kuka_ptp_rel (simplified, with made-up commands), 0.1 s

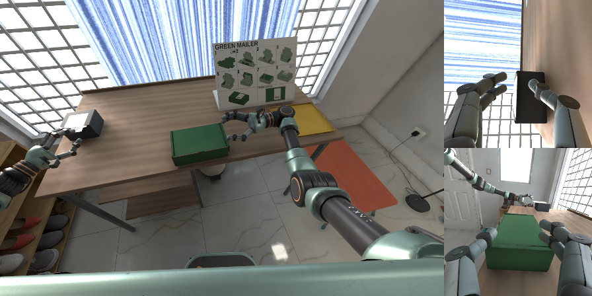R joints 42 3 50 91 -104 -6, 577 -40 883, -20 98 -3, 97 20 13, 70, tips 0 -44 146, 12 43 147, -12 43 147. L joints -1 59 63 161 -49 -105, 576 565 855, 91 -41 -6, -7 0 -100, 36, tips 0 27 146, 12 -26 147, -12 -26 147. Torso joints 582. Base. Head -2 52. Camera 129 -1 1336, 61 -2 -79, -3 -100 0

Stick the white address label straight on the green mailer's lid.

R: GRIP(70.3)
L: PTP_REL {A1 0.95, A2 -0.36, A3 -1.55, A4 -0.39, A5 -1.00, A6 -0.44}
